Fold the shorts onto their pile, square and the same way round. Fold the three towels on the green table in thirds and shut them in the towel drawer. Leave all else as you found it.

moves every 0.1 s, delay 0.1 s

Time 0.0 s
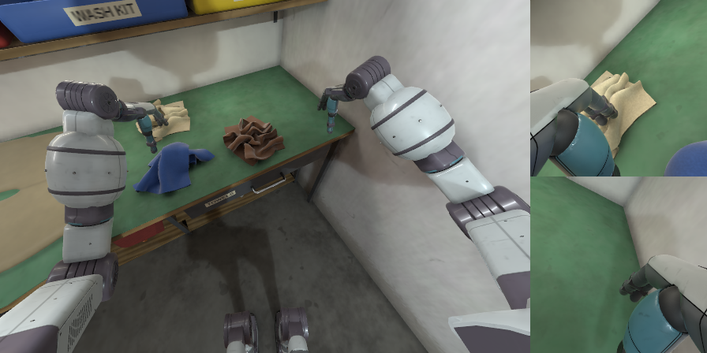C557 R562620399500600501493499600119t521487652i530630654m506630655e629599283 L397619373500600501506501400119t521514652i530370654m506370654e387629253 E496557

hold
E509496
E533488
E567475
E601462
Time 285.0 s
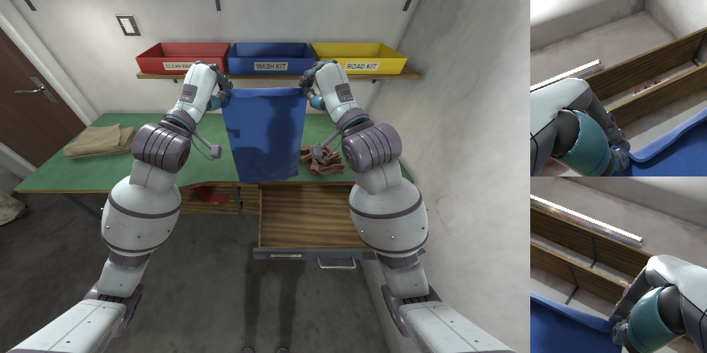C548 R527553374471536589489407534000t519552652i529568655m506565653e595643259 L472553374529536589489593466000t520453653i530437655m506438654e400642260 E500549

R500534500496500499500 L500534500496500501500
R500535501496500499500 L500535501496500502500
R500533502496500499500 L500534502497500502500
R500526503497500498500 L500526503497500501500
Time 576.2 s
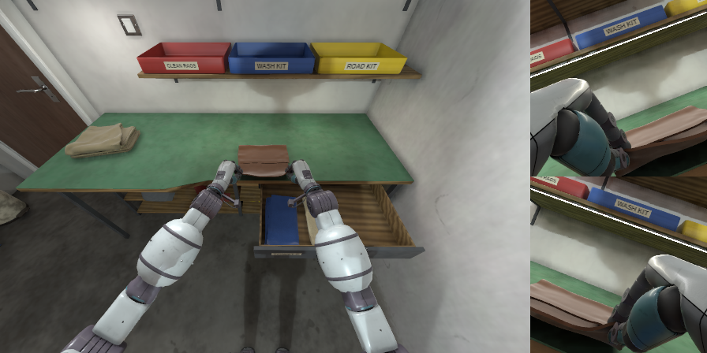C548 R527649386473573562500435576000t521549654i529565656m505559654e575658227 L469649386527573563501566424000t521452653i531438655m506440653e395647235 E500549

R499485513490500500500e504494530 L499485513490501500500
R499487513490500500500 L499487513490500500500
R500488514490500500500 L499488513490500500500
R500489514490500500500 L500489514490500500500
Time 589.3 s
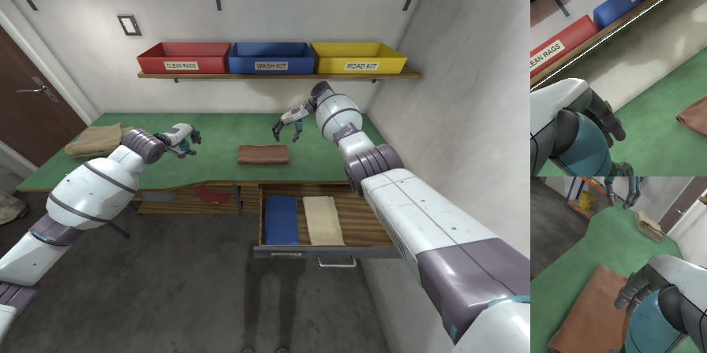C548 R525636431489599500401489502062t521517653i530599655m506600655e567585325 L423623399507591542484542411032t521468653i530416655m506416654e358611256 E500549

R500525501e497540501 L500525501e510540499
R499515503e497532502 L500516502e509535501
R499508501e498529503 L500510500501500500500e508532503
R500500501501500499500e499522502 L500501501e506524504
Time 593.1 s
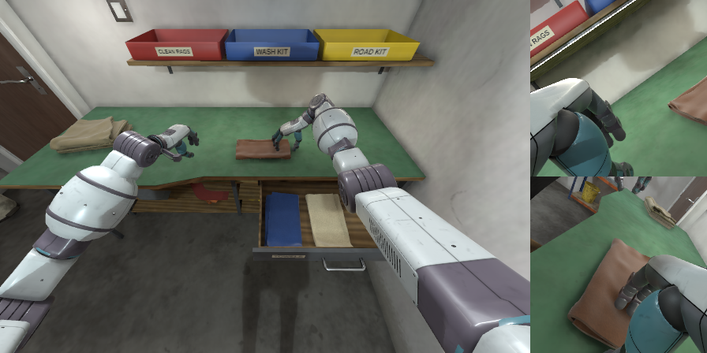C548 R525645424491600501400491501062t521517653i530599654m506599654e564594318 L423620393508591542484542411032t522468653i530416655m506416654e364618250 E500549

R499504500t500503500i500497500m500497500
R497505500t500507500i500493500m500494500
R496505500499500501500t500510500i500490500m500490500
R496505500t500512500i500488500m500488500
R497505500t500511500i500488500m500488500
R498505500500500501500t500510500i500494500m500500499
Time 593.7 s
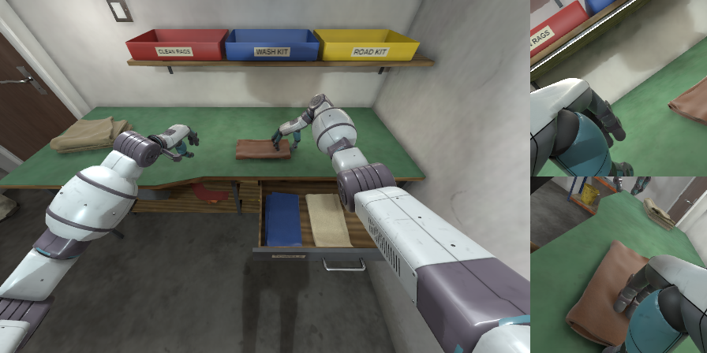C548 R524645424490599500401490501049t521523654i530592655m506593655e563593319 L423620393507591542484542411032t522468653i530416655m506416654e364618250 E500549

R499505500t500504500i500494500
R499505500t500504500i500495500
R498505500500500501500t501510497i500490498m500494500
R497506500t502523493i500482495m500489499
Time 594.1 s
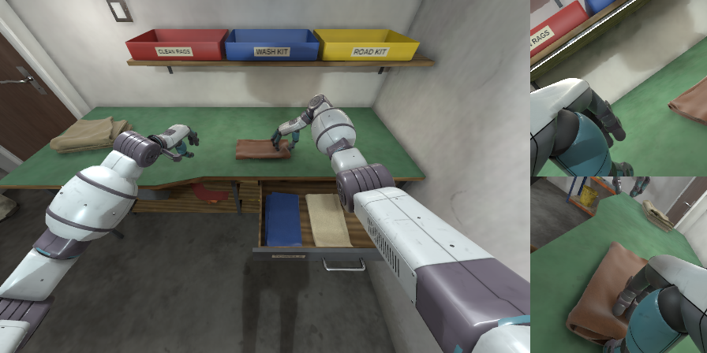C548 R523645424488599500401488501038t521530654i530587656m506591653e563594318 L423619393508591542484542411032t522468653i530416655m506416654e364618250 E500549

R497505500499500501500t503529490i500478493m500486498
R499504500499500501500t502519494i500483495m500490498
R501505500t501507498i500490497
Rt500502500i499493498m500497499
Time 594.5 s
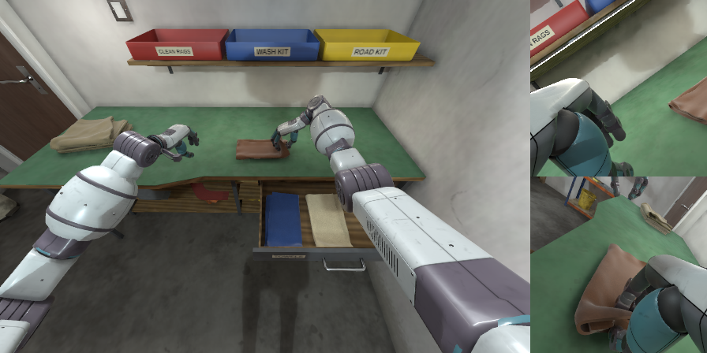C548 R521645424486599500401486501010t523549648i530577653m506581653e562594319 L423620393508591542484542411032t522468653i530416655m506416654e364618250 E500549

R501505500t500498501i499495499m500498500
Rt499496502i500497500
Rt499495502i500498500m500499501
Rt499495502i500499500
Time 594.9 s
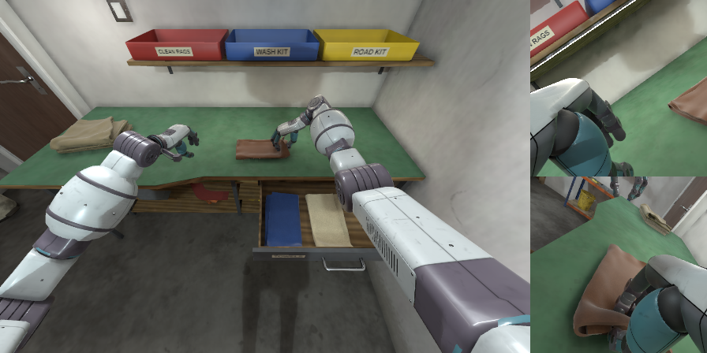C548 R521645424485599500401485501013t522545650i530577653m505580653e562594319 L423619393508591542484542411032t522468653i530416655m506416654e364618250 E500549

Rt500496501
Rt500497501i500500501m500500501
Rt500497501
Ri500501501
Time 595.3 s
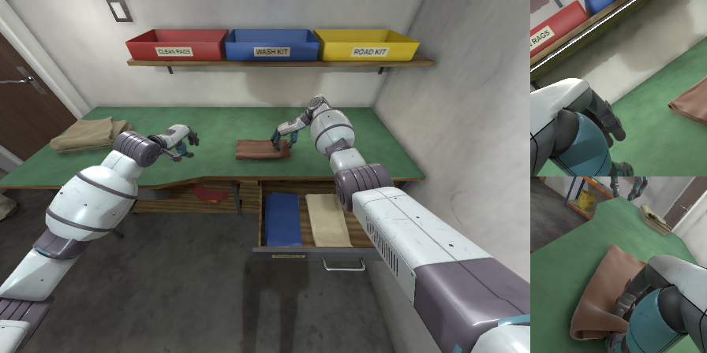C548 R521645424485599500401485501018t522539652i530577654m505580654e562594319 L423620393508591542484542411032t522468653i530416655m506416654e364618250 E500549

R501505500500500500500t500506499i500496499m501498500 L500501501
R501506500500500502500t502518494i500489496m501494498
R500506500500500504500t503529489i499481493m501490496
R501505500499500504500t503527490i499481493m500490497
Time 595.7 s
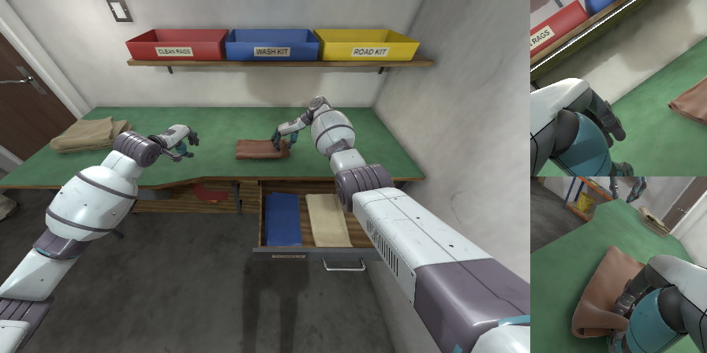C548 R521645424483598501402483501011t522545651i530575653m506578653e562594318 L423620393508591542484542411032t522468653i530416655m506416654e364618250 E500549

R501505500499501503500
R501505500500500503500
R500505500500500502500t502523490i500481493m501490497
R499505501
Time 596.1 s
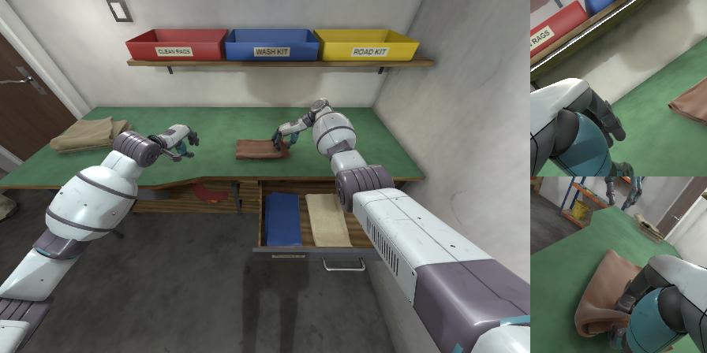C548 R520645424477597501403477501006t523548651i529574653m506577653e562594318 L423619393508591542484542411032t522468653i530416655m506416654e364618250 E500549

Ri500480493
R499505500t502524490m500490496
Ri499480492m500489496
Rt502525489
Rt502526489i499480492
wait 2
Rm500489496
Ri498480492
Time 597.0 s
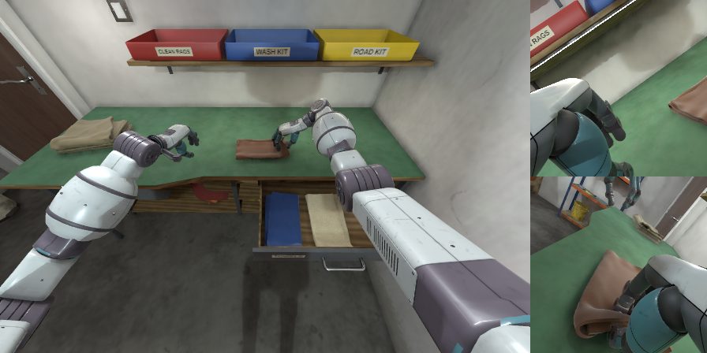C548 R520645424477597501403477501006t523548651i530572654m506575654e562594319 L423620393507591542484542411032t522468653i530416655m506416654e364618250 E500549

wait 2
Ri500479492
hold
R499502500
R499498500t502527489
R499492500m500489496
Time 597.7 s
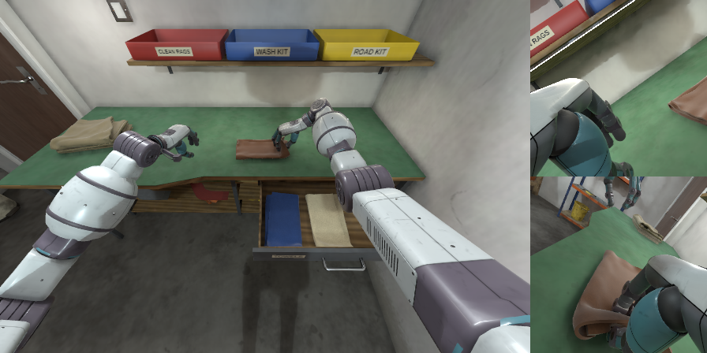C548 R520645424477597500403477501005t524547651i532571654m506574654e562594318 L423620393508591542484542411032t522468653i530416655m506416654e364618250 E500549

R499486500t502528488
R499483500i497479491
R498482500500501500500t502528488m501490496
R497483500
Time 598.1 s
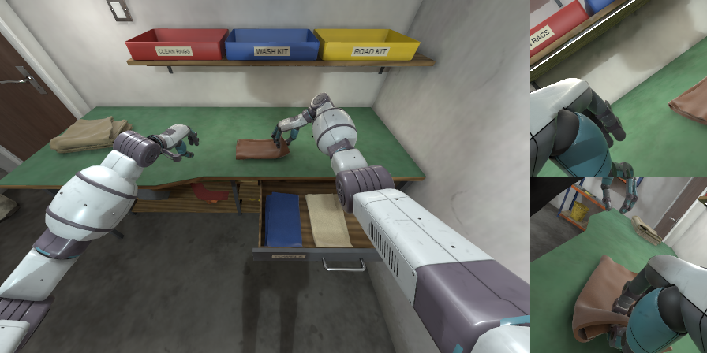C548 R519639424477597500403477502004t523547651i531572655m505573654e563594318 L423620393508591542484542411032t522468653i530416655m506416654e364618250 E500549

R496484499i499478491
R495485499
R495487499500501500500t503529488
R495490499
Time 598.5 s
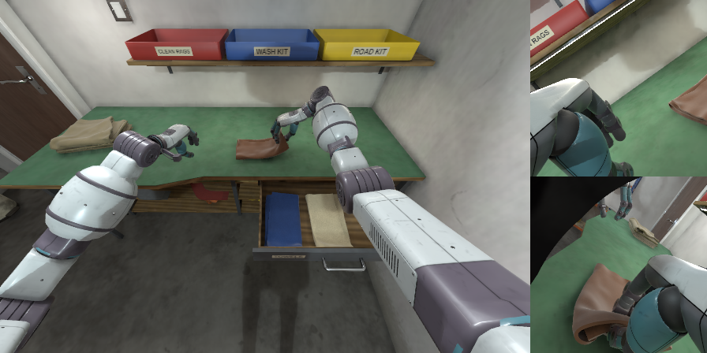C548 R518632424478597501403478502004t523547651i530572655m506572654e563595318 L423620393508591542484542411032t522468653i530416655m506416654e364618250 E500549

R497493500i499477490m500490495
R498496500m501489495
hold
Rm501489495
